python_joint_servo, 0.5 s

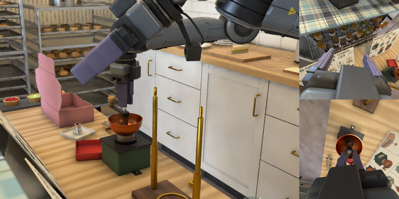R joints -6 -1 7 95 69 -89 142, 338 -349 215, 0 0 -100, 62 79 0, 24. L joints -20 -4 -9 132 1 -63 -10, 454 158 445, 75 -16 -64, -21 -98 0, 94. Torso joints 735. Base. Camera 469 706 564, -18 -93 -31, -98 19 1
right.servo_j([-0.097, -0.025, 0.116, 1.666, 1.208, -1.561, 2.479])
right.gripper.move(0.024)
left.servo_j([-0.350, -0.073, -0.150, 2.305, 0.018, -1.102, -0.168])
left.gripper.move(0.094)
torso.move(0.735)
base.move(0.000, 0.000, 0.000)

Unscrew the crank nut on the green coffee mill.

right.servo_j([-0.060, -0.140, 0.245, 1.605, 1.123, -1.433, 2.423])
right.gripper.move(0.000)
left.servo_j([-0.349, -0.074, -0.149, 2.305, 0.016, -1.103, -0.168])
